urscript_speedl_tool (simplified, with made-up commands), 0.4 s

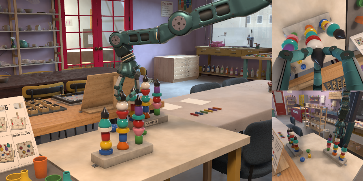R -61 279 1319, -25 97 3, -96 -25 12, 27, tips 0 -22 151, 19 11 152, -19 11 152. Base. Camera 549, 0 19 98, 100 1 0

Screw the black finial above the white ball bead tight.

speedl(in_tool([-0.001, 0.002, 0.000, -0.01, 0.15, -0.60]), a=5)
rq_move(199)
set_thumb([0.000, -0.048, 0.020])
set_index([0.056, 0.033, 0.031])
set_middle([-0.054, 0.032, 0.031])
set_base([0.000, 0.000, 0.000])
